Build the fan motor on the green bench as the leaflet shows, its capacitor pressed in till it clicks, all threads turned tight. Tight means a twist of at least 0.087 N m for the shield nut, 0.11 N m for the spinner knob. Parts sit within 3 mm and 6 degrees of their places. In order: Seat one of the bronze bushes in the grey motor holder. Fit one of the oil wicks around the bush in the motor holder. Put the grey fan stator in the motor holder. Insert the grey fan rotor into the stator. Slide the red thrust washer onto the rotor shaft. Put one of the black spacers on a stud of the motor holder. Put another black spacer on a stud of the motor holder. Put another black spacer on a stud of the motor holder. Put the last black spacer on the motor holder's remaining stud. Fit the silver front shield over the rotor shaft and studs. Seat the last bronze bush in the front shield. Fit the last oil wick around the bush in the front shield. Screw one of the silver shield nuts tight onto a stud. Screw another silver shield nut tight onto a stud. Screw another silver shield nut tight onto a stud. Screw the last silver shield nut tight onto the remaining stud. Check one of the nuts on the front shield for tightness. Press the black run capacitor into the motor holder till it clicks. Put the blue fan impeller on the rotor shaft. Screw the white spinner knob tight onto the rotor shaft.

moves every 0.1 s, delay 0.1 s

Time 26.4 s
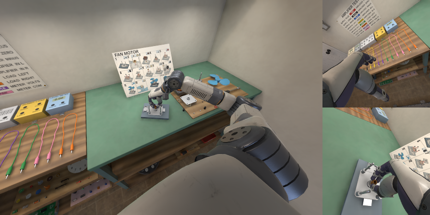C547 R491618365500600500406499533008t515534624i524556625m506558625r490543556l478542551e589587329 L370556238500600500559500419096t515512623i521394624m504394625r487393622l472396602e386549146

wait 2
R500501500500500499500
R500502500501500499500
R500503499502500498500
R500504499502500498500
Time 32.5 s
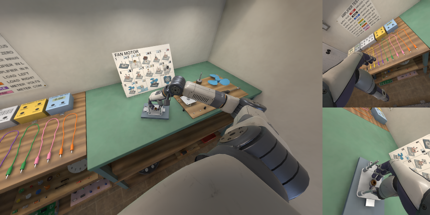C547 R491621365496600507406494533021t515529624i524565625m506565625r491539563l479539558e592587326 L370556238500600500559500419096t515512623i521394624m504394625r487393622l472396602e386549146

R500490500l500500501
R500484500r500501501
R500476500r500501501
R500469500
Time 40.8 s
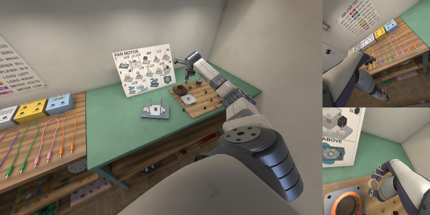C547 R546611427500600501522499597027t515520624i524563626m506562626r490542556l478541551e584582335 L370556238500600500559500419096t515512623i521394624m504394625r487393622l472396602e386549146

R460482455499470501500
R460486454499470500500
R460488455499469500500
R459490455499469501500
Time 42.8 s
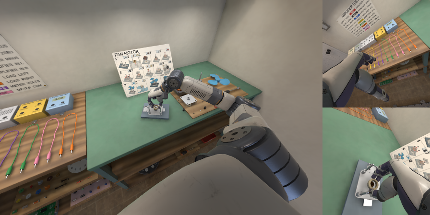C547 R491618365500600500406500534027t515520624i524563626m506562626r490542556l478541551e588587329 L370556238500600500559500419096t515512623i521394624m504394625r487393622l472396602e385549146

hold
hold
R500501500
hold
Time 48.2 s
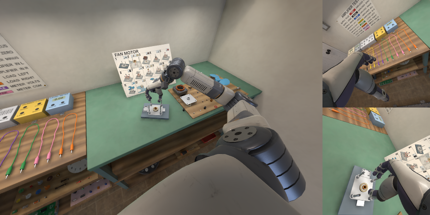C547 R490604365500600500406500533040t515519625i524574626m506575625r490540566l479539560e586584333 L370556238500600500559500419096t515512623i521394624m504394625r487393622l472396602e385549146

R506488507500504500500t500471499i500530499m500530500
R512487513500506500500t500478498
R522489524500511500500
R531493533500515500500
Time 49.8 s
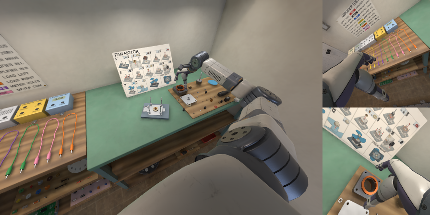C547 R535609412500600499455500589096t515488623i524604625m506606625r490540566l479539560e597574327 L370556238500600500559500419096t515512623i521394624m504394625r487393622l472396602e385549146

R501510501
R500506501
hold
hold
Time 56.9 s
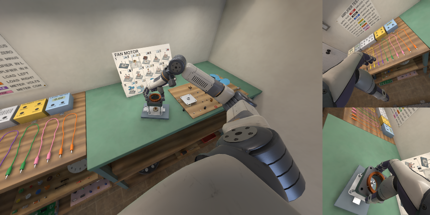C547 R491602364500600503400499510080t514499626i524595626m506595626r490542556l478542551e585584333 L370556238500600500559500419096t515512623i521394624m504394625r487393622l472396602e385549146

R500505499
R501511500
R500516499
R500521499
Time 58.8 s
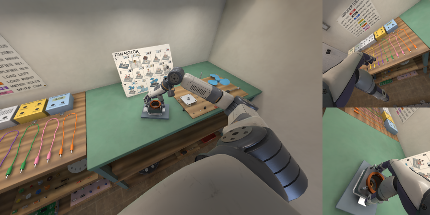C547 R491615364500600503400499510088t515495625i524599626m506598626r490542556l478542551e587588330 L370556238500600500559500419096t515512623i521394624m504394625r487393622l472396602e385549146

Rt500498500i500502500m500504500r500498503l501498503
Rt500497499i500503499r500498506l501498505
Rr500499505l500499504
R500499500t500497499i500503499r500500503l500499502
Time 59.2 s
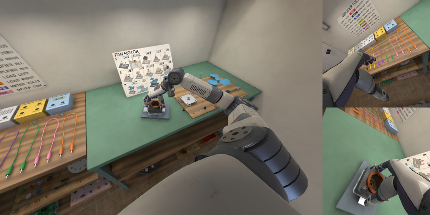C547 R491615364500600503400499510093t515493624i524600626m507602626r490540560l479540554e587588330 L370556238500600500559500419096t515512623i521394624m504394625r487393622l472396602e385549146

R500496500i500503499r500500502l500500502
R500490499r500500502
R500482499m500501499r500500502
R500478500i500503499r500500502l500500502
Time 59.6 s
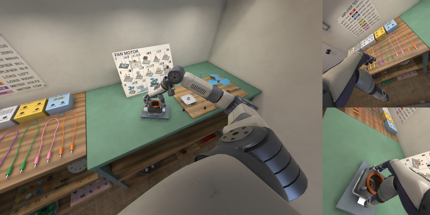C547 R491613364500600503400499510095t515491624i524600626m507602626r490541563l478539557e587587330 L370556238500600500559500419096t515512623i521394624m504394625r487393622l472396602e385549146

R500476500r500500502
R500482500r500500502
R500487500l501500501
R500493500l501500501
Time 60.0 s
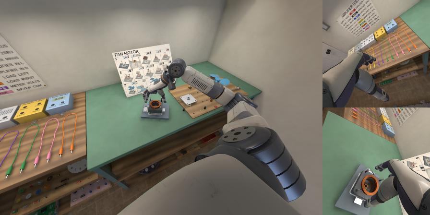C547 R491605364500600503400499510096t515491624i524600626m507603625r490541565l478539558e586585332 L370556238500600500559500419096t515512623i521394624m504394625r487393622l472396602e385549146

hold
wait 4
R500501500
R500501501
R500501501
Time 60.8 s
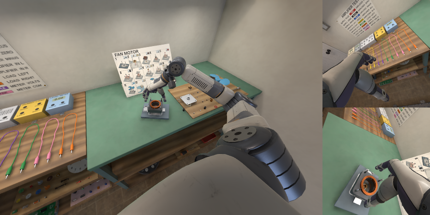C547 R491603364500600503400499510096t515491624i524601626m507603625r490541566l479539559e585585332 L370556238500600500559500419096t515512623i521394624m504394625r487393622l472396602e385549146

hold
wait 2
Rt500499500i499503499m499493500
Ri496504499m498468494
Rt500498499i493504498m499447472
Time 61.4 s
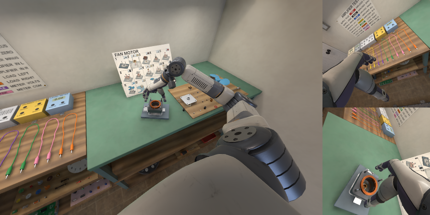C547 R491604364500600503400499510096t515491624i523601626m506602625r490541566l479539559e585585332 L370556238500600500559500419096t515512623i521394624m504394625r487393622l472396602e385549146

Rt500498499i493504498m500450455
Rm503472461
Rm502492478
Rm500498493
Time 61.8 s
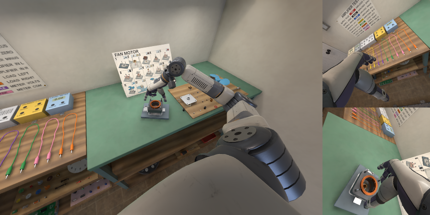C547 R491604364500600503400499510072t515488623i516606624m506545584r490541566l479539559e585585332 L370556238500600500559500419096t515512623i521394624m504394625r487393622l472396602e385549146

Rm500500495
Rm500500496
Rt501504501i500495501
R500497500t501518502i500482502
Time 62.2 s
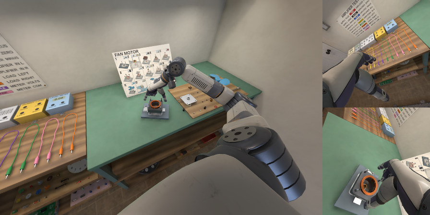C547 R491604364500600503400499510072t515488623i515606624m506544575r490541566l479539559e585585332 L370556238500600500559500419096t515512623i521394624m504394625r487393622l472396602e385549146

R501493501500501500500
R504488504500503500500t500514501i500486501
R509483508500505500500t500511500i500489500
R520480516500510500500t500512500i500489500
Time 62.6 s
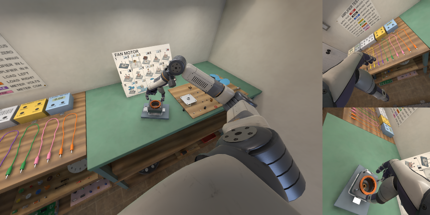C547 R492602364500600503401499511046t516505625i515588626m506544574r490541566l479539559e585584333 L370556238500600500559500419096t515512623i521394624m504394625r487393622l472396602e385549146

R531480526500515500500t500513500i500490500
R542483535500520500500t500511500i500488500
R548486542499524500500t500509500i500488500
R552490545499526500500t500509500i500488500e530470485
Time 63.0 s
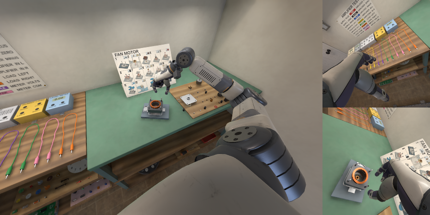C547 R502594373500600503404499528026t515518625i515575626m506544574r490541566l479539559e592577331 L370556238500600500559500419096t515512623i521394624m504394625r487393622l472396602e386549146

R553492546500526500500t500509500i500494500
R554493546500526499500t500504500i500496500
R554494546500526500500t500502499i500498499
R554495546500527500500t500505498i501492498m500500499
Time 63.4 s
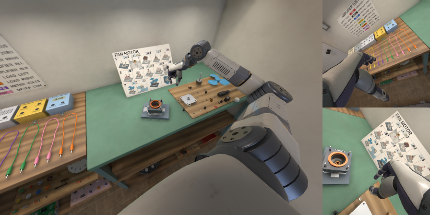C547 R522591390501600501419500558011t515528625i515565626m506544574r490541566l479539559e601567326 L370556238500600500559500419096t515512623i521394624m504394625r487393622l472396602e385549146

R554497546500527500500t500502500i500499500m499500500
R554497546500526500500m500500501
R554498546500526500500m500500501
R554499546500526500500
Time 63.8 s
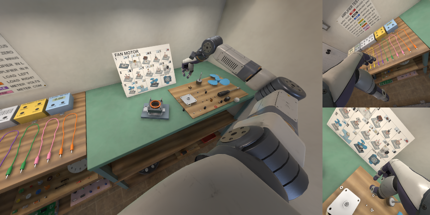C547 R542589407500600500444500583007t515530624i516562625m506544574r490541566l479539559e604562324 L370556238500600500559500419096t515512623i521394624m504394625r487393622l472396602e385549146

R553501545500527499500
R551503544500526499500
R547505542501524499500
R538507534501519500500
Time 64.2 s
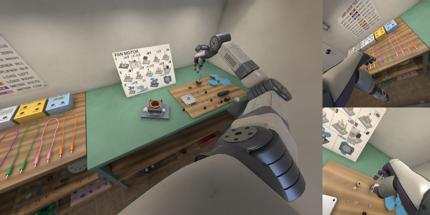C547 R563589424500600500475500597009t515530625i516563626m506544575r490541566l479539559e599566329 L370556238500600500559500419096t515512623i521394624m504394625r487393622l472396602e385549146

R528508526501514499500
R518509517500510499500
R510509510500506499500
R505508505
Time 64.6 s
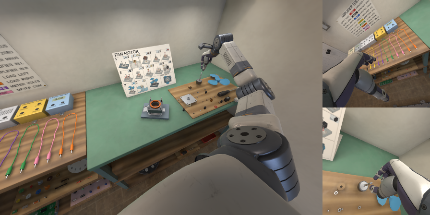C547 R575592435500600500496500600009t515530625i516563626m506544575r490541566l479539559e592569334 L370556238500600500559500419096t515512623i521394624m504394625r487393622l472396602e385549146

R502506502501501499500
hold
R499501501
hold
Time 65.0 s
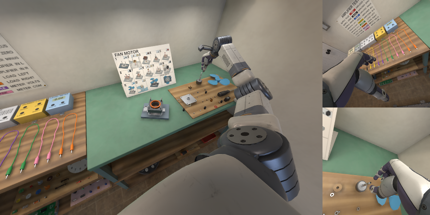C547 R577595436500600500499500600009t515530625i516563626m506544575r490541566l479539559e591569334 L370556238500600500559500419096t515512623i521394624m504394625r487393622l472396602e385549146

hold
hold
R499504500
R498508501500501501500
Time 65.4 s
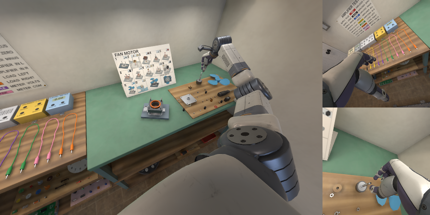C547 R577595436501600500499500600009t515530625i516563626m506544575r490541566l479539559e591569334 L370556238500600500559500419096t515512623i521394624m504394625r487393622l472396602e385549146

R498514501
R499518501
R500520500
R500519500
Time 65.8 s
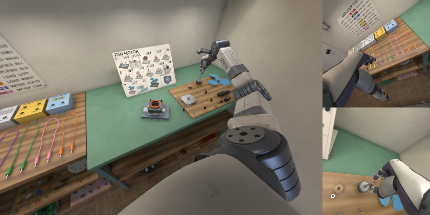C547 R576600437500600500500500600009t515530625i516563626m506544575r490541566l479539559e591571334 L370556238500600500559500419096t515512623i521394624m504394625r487393622l472396602e386549146

R500519500
R500519500
R500516500
R500512500
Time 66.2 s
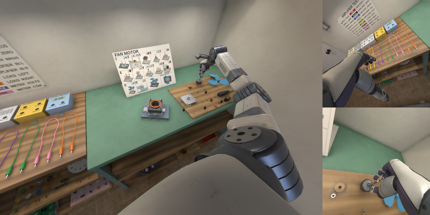C547 R576607437500600500499500600009t515530625i516563626m506544575r490541566l479539559e592573333 L370556238500600500559500419096t515512623i521394624m504394625r487393622l472396602e385549146

R500508500
R500505500
hold
hold
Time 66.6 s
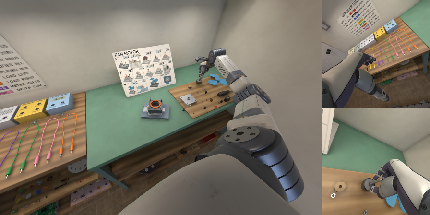C547 R576610437500600500500500600009t515530625i516563626m506544575r490541566l479539559e592574332 L370556238500600500559500419096t515512623i521394624m504394625r487393622l472396602e385549146

hold
Rt499506500i500494500
hold
Rt500506500i501494500
Rt500506500i501494500
Rt500506500i501494500
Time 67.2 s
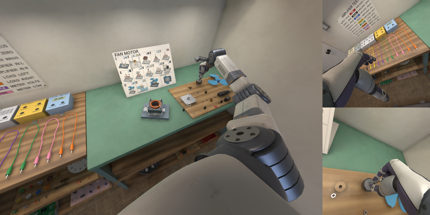C547 R576610437500600500500500600000t515535625i516557626m506544575r490541566l479539559e592574332 L370556238500600500559500419096t515512623i521394624m504394625r487393622l472396602e385549146

Rt500502499i500497499
Rt501506497i501493497m500500498r500500499l500500499
Rt501509496i501490495m500500497r500500497l500500497
Rt501512496i501494497m500500497
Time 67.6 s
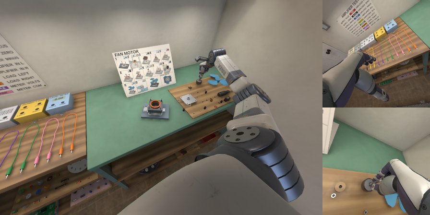C547 R576610437500600500499500600000t515535625i516554626m506544574r490541566l479539559e592574332 L370556238500600500559500419096t515512623i521394624m504394625r487393622l472396602e385549146

Rt502511497i501496498m500500497r500500497
Rt501508498i501496498m500500497r500500497l501501498
Rt501506498i501494498m500500497l501501498
Rm500500497r500500497l500501498
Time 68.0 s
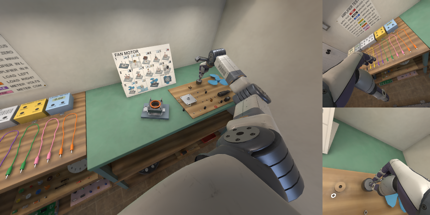C547 R576610437500600500499500600000t515537624i516556626m506544571r490541562l479540556e592574332 L370556238500600500559500419096t515512623i521394624m504394625r487393622l472396602e385549146

Rm500500497r500501498l500500498
R500498500m500500497l500501498
R500496500t501507498m500500497r499501498
R500492500i501493497
R500488500
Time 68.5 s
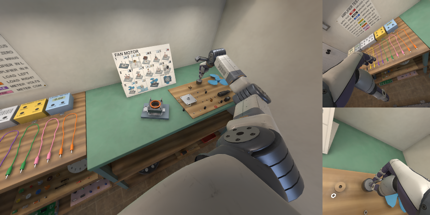C547 R576610437500600500499500600000t515537624i516556626m506544566r490542559l479541553e592574332 L370556238500600500559500419096t515512623i521394624m504394625r487393622l472396602e385549146

R499482499500499500500
R498474497t501508498i501493498r500501499
R490467490500498500500t501509497i501492497m500501499l500500499
R478462480500497500500m500501498
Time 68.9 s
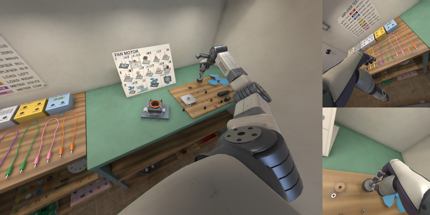C547 R576604436500600500499500600000t515537624i516555625m506544565r490542558l479541553e592573333 L370556238500600500559500419096t515512623i521394624m504394625r487393622l472396602e385549146

R464465470500495500500r500501499e517486490
R455471462500493500500r500501499
R451479458499492500500
R449484456499492500500
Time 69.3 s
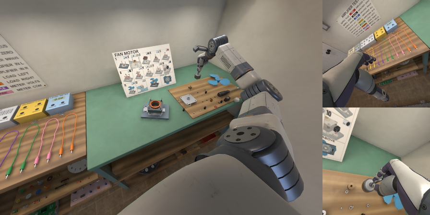C547 R564592427500600501493499600000t515537624i516555625m506545564r490543557l478541552e597568329 L370556238500600500559500419096t515512623i521394624m504394625r487393622l472396602e385549146

R448487456499493500500
R447489456499493500500
R447491456499492501500
R447492455499492501500
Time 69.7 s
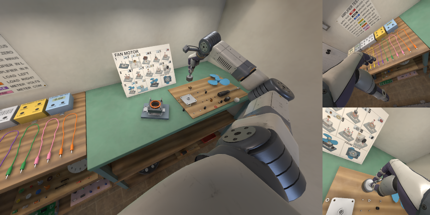C547 R545587411501600501484500599000t515537624i516555625m506545563r490543557l478541552e601565327 L370556238500600500559500419096t515512623i521394624m504394625r487393622l472396602e385549146

R447493455499492501500
R447494455499492500500
R447494455500492500500
R447495455500492500500
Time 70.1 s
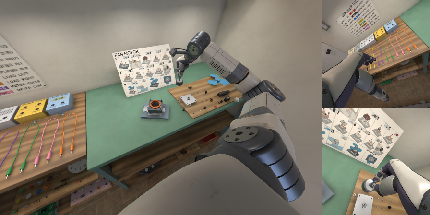C547 R525584394500600500474500596000t515537624i516555625m506545563r490543557l478541552e596569330 L370556238500600500559500419096t515512623i521394624m504394625r487393622l472396602e385549146

R447497455499492500500
R447498456499492500500
R449503457499493500500
R452509460500493500500
